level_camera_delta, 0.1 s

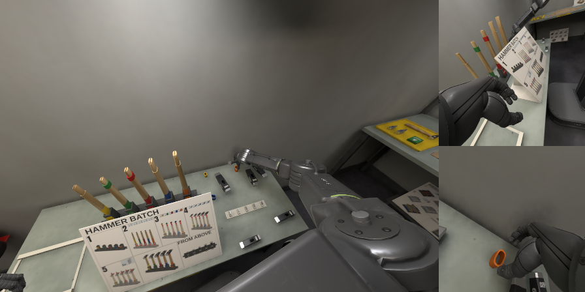R 108 709 568, 1 100 0, -11 0 99, 49, tips 12 8 105, 20 70 106, 6 70 106, -8 34 55, -18 33 50. L -522 528 -10, 31 92 -23, -50 -4 -86, 23, tips 13 -21 105, 20 -58 105, 5 -57 105, -8 -34 55, -18 -33 49. Base. Head -25 44. Camera 764, 0 70 72, 100 0 0

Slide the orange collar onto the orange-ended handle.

R500510499500500501499t501501500i500500500m500500500r500500500l501500499 L500500500500500500501t500500500i500500500m500501500r500500500l500500500 B500500500
